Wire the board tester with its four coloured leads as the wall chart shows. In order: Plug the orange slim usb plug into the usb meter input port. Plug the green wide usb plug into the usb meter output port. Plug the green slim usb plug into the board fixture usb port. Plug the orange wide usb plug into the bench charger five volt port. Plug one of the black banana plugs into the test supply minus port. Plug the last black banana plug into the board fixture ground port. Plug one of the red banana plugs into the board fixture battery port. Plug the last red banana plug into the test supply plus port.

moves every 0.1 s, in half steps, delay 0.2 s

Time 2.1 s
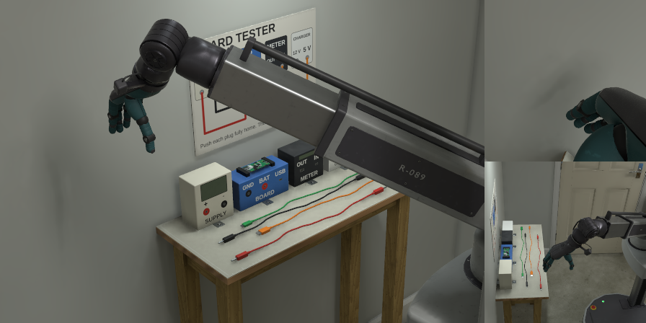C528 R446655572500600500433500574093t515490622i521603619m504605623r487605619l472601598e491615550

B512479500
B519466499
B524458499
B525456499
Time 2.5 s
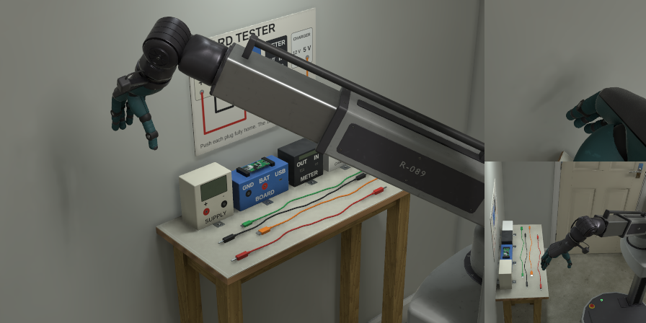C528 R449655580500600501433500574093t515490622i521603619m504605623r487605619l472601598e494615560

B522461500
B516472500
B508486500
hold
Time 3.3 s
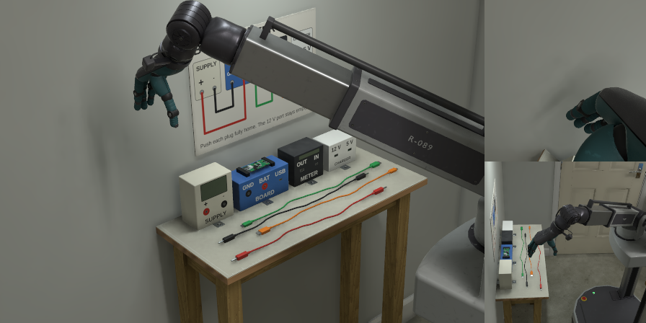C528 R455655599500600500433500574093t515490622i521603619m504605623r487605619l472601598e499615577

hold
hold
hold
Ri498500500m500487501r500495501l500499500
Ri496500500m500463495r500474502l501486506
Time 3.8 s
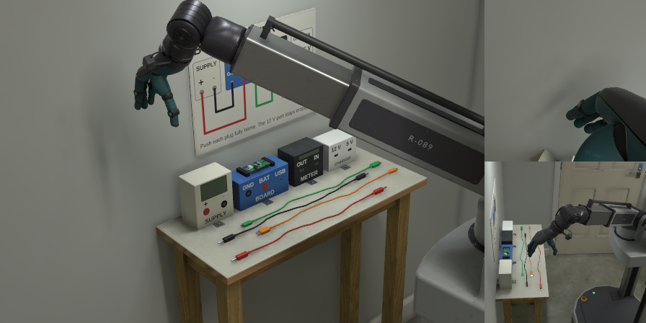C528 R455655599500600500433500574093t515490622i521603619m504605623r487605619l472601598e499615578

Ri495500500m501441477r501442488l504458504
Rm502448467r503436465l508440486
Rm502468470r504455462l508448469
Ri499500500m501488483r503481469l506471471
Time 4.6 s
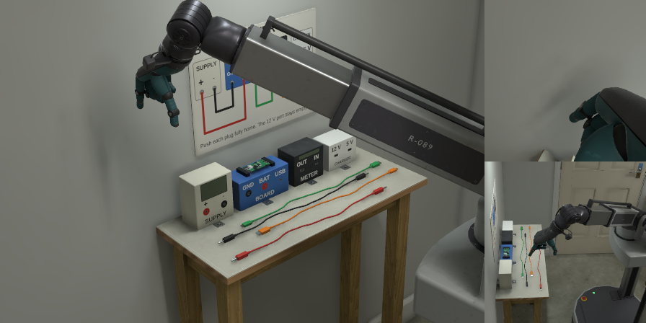C528 R455655599500600500433500574065t515490622i516603619m506537587r491532582l481533574e499615578

R540528541501514502500t500510500i500492502
R552536556501518502500t500511500i500490502
R561540564501520502500t500510497i499491498r500500499
R567546571502522499500t500511490i499491494
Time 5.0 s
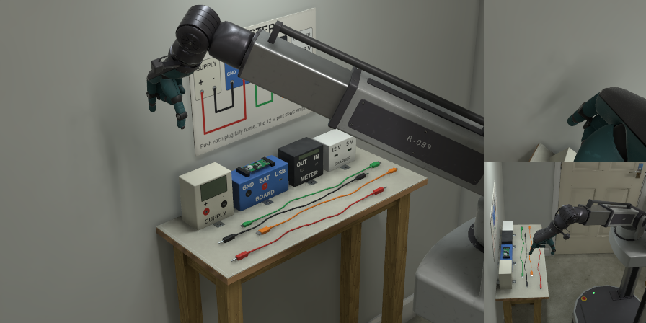C528 R462660606499600501439499580051t515500622i516595621m507536587r491531579l482532571e505620582

R569548573502524499500t500510487i500491489
R569548573502524501500t500509488i501491486
R571548572502524501500t501509492i502490490
R571550572501526502500t501509494i501490494
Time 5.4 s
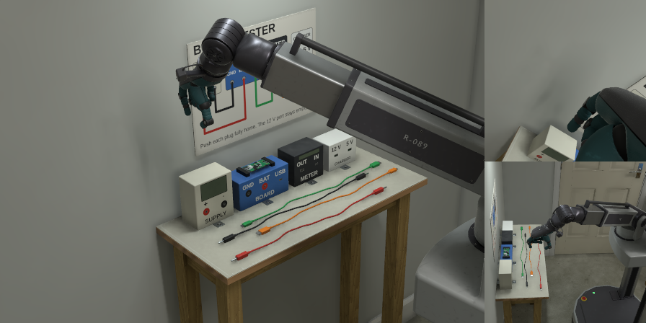C528 R477670621498600502453498588031t515513610i515582611m507536587r491531579l482532571e516629590

R569548573502526501500t501510496i501489498
R569548573502526499500t501510498i501490499
R571550572502528499500t501504499i501495500
R571550572502530501500t501502500i501496500
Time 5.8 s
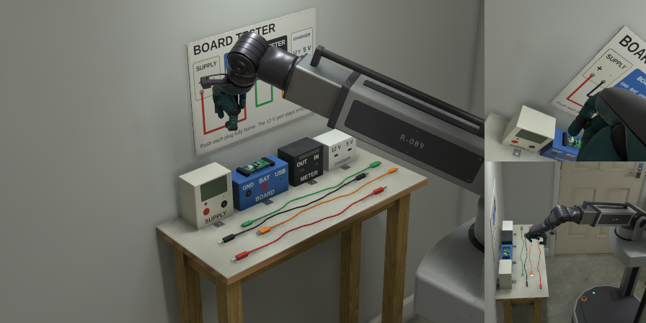C528 R492681636497600503471497596013t517525604i517569605m507536586r491531579l482532571e527639599

R571548572502532501500i500498500
R571548572502536501500t500502500
R570546568502538501500
R569546564502538501500t500502499i501496499m500500499r500500498l500500499
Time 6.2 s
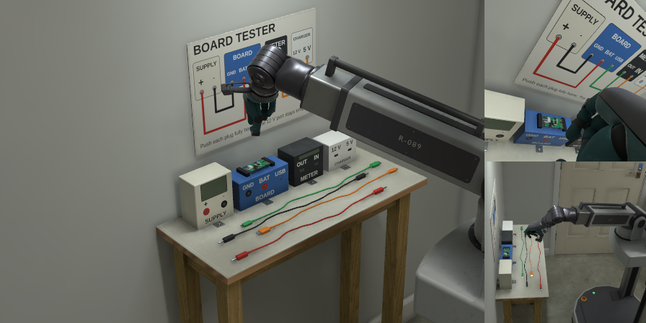C528 R507691650497600505494495600009t518527604i518566605m507536586r491531579l482532571e535648608

R566544561502538501500t500501500i500499500m500500501r500500499l501500500
R561542558502538501500i500499500m500500501
R559540557502540501500t500501500i500502500l500500501
R556536553504540501500t500501500i500501500
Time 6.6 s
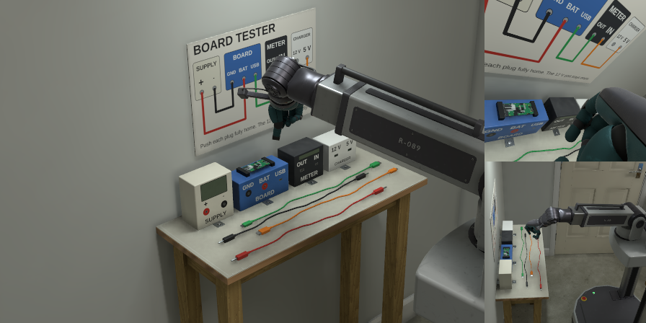C528 R521701663496600507521494598006t518529604i518564605m507536587r491531578l482532570e541656617

R555536549502538501500
R552534548502538501500
R552534546502540501500
R549532545502540501500
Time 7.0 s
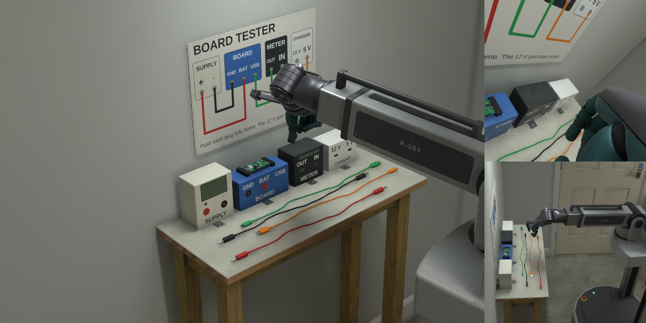C528 R533708673497599509548493588005t517530604i518565605m507536587r491531578l481532571e543663626

R549532543502538501500
R546530541502538501500
R546528539502538501500
R544528540502538501500
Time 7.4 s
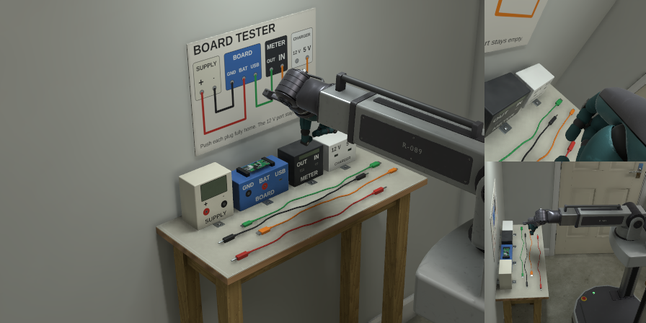C528 R543715682498599512570493571005t517530604i518565605m507536587r491531578l481532571e545668636

R543528538502538501500
R543528536501540502500
R542526534501538504500
R540526535503538503500
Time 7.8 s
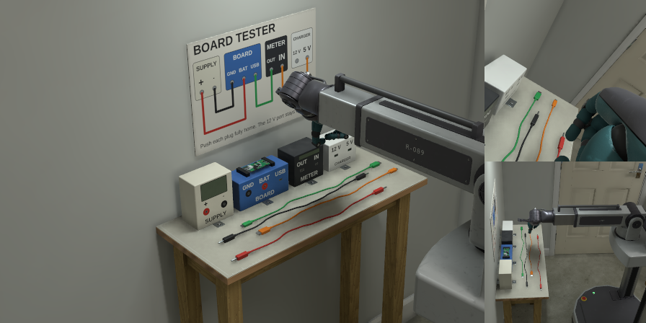C528 R553721690500599514588494548005t517530604i518565605m507536587r491531578l481532571e547673647

R542526534502538501500
R540526535502538501500
R540526535501538502500
R540526535501538502500
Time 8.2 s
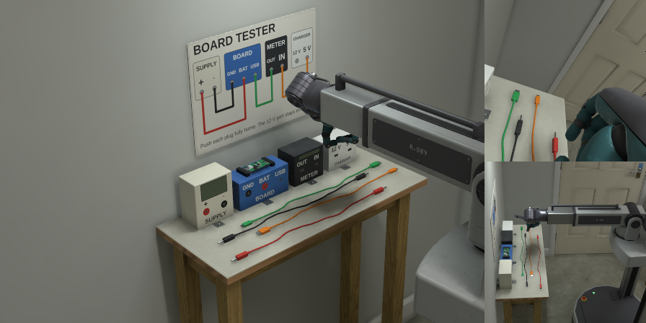C528 R561726697501599516597495522005t517530604i518565605m507536587r491531578l481532571e549678659

R542526534502538501500
R542526534502538501500
R540524533501538504500
R540526535501538504500
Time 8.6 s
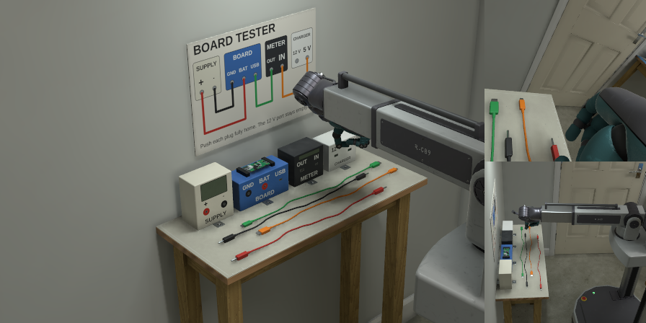C528 R570732703504599516600497494005t517530604i518565605m507536587r491531578l481532571e554682672

R542526534502538501500
R542526534502538501500
R540524535501538504500
R540524535501538504500
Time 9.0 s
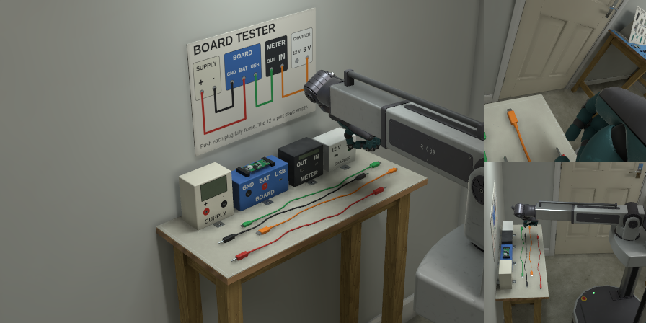C528 R579738710507598516594499466005t517530604i518565605m507536587r491531578l481532571e560686686

R540526535502538501500
R540528535502538501500
R540530535501536504500
R537536531501532504500
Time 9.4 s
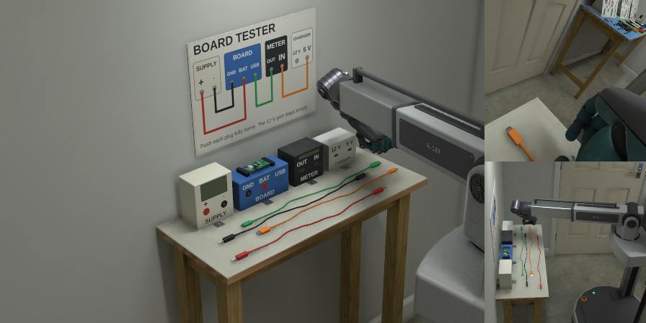C528 R588743717509598516581502441005t517530604i518565605m507536587r491531578l481532571e568691700

R532542527501524502500
R522544521500514500500
R514534513500506500500
R505516505
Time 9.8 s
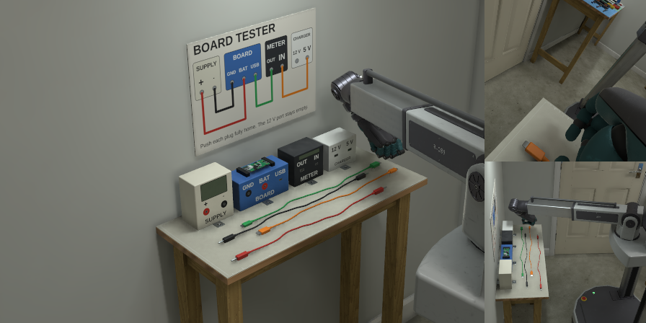C528 R595752723510598514569503428005t517530604i518565605m507536587r491531578l481532571e575698710

hold
hold
hold
hold
hold
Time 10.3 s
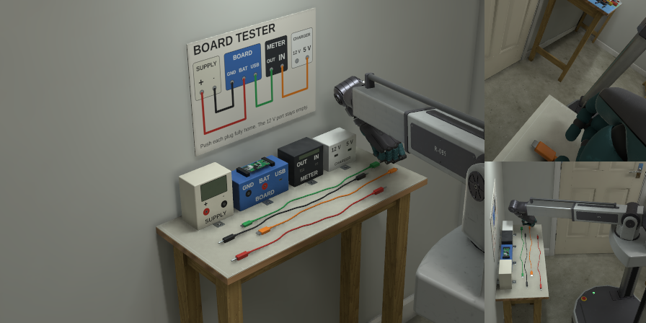C528 R596754724510598514569503427005t517530604i518565605m507536587r491531578l481532571e576699711

R499500502
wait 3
R502514501
R507526504
R508530506
